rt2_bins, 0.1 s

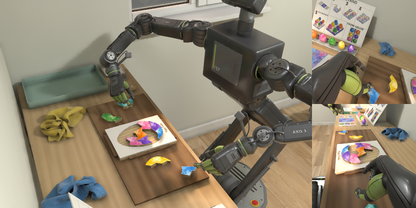R 421 -236 83, -43 34 -84, 63 78 -1, 27, tips 15 17 124, 15 76 126, 6 43 74, -10 40 66, -21 39 60. L 430 262 132, 32 -72 -61, -91 -41 0, 20, tips 15 -22 124, 15 -72 125, 6 -43 74, -10 -40 66, -22 -39 59. Base. Camera 1010 867 953, -45 -68 -58, -84 55 0

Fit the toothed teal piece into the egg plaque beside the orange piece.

0 130 113 121 129 128 142 183 128 128 128 128 128 128 128 128 128 128 128 128 128 128 128 128 128 128 128 128 128 201 128 128 128 128 128 128 128 128 128 128 128 128 128 128 128 128 128 128
